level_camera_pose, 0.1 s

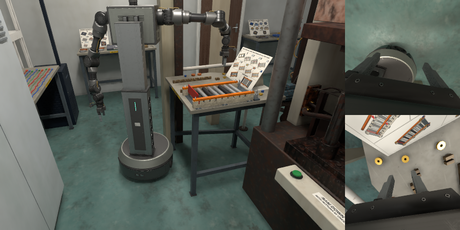R 461 555 1974, 0 100 0, 3 0 -100, 44. L -683 987 1788, 0 100 0, -6 0 100, 110. Base. Camera 1549, -1 48 88, 100 2 0
R615639744500600500503500400044 L329747697500600500494500600110 B500500500

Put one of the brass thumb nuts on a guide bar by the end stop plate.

R618642752500600500475500403044
